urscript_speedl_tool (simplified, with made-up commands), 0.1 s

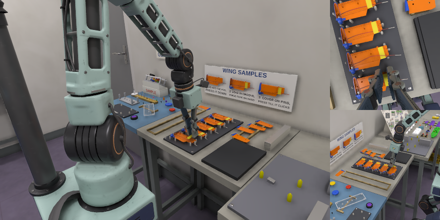R 76 379 694, 14 98 12, 66 0 -75, 12. Base. Camera 423, -3 38 92, 100 7 0

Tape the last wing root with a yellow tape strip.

speedl(in_tool([-0.003, 0.004, 0.010, 0.00, 0.00, 0.00]), a=5)
rq_move(238)
set_base([0.000, 0.000, 0.00])
